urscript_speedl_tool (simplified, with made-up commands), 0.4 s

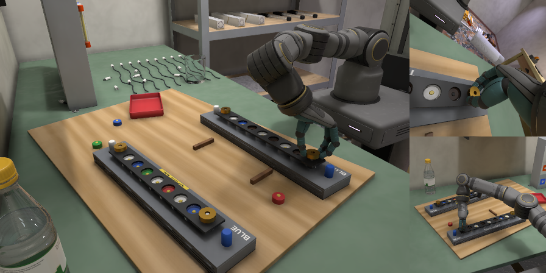R 215 338 557, 0 100 0, 100 0 -2, 21, tips 13 21 105, 17 55 105, 4 56 106. Base. Camera 411, -1 47 88, 100 3 0

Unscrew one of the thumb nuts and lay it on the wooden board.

speedl(in_tool([-0.001, -0.001, -0.001, 0.00, -0.01, 0.20]), a=5)
rq_move(184)
set_thumb([0.000, -0.035, 0.008])
set_index([0.000, 0.020, 0.005])
set_middle([0.000, 0.013, 0.004])
set_base([0.000, 0.000, 0.000])
